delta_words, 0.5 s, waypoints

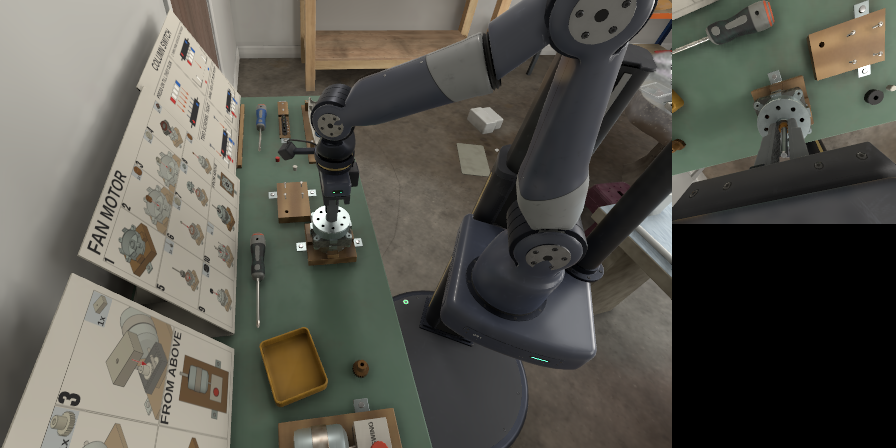R 18 543 518, 0 100 0, -13 0 99, 14. Base. Camera 652, 4 75 67, 100 -5 0

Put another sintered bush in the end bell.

R down 2 tipaway 0 open 15 B500500500
